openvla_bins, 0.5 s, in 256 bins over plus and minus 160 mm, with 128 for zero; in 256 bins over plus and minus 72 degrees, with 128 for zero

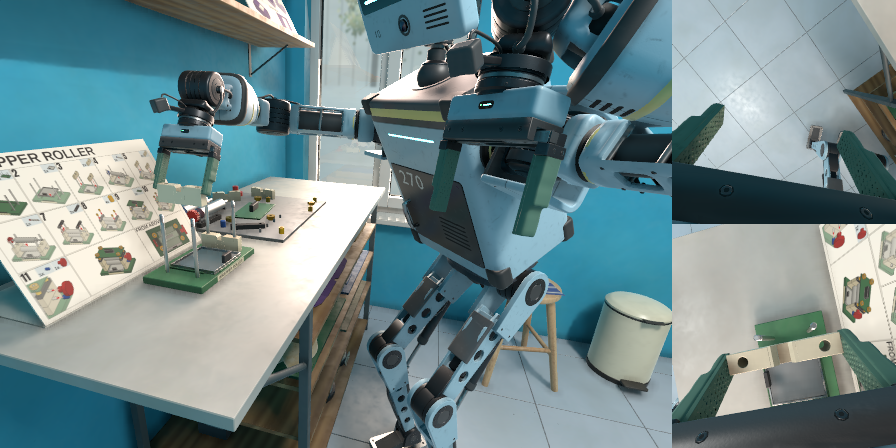R -308 -75 714, -15 98 -11, -97 -12 23, 99. L 153 -14 386, -18 97 16, -42 -23 88, 110. Base. Camera 370, 4 -95 -32

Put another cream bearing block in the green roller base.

124 134 113 130 129 129 208 128 128 128 128 128 128 255 128 128 128
